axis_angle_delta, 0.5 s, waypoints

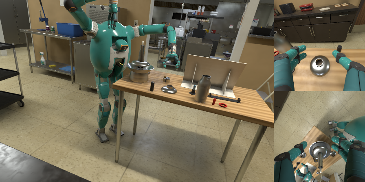R 346 -209 1252, 0 0 -100, -98 22 0, 66, tips 0 -42 145, 12 40 146, -12 41 147. L 649 130 1022, 62 -64 -46, -77 -61 -18, 70, tips 0 44 145, 12 -43 147, -12 -43 146. Base. Camera 1485 -851 1336, -71 58 -40, 59 80 10

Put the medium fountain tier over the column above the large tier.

right position: 0.0 0.0 0.0; thumb: 0.0 -0.1 -0.1; index: 0.0 0.1 0.0; middle: 0.0 0.0 0.0
left position: 2.6 -1.1 -10.9; rotation: 0.07 0.01 1.00 16.1; gripper: 7.0; thumb: 0.0 0.0 0.0; index: 0.0 0.0 0.0
base: 0.0 0.0 0.0
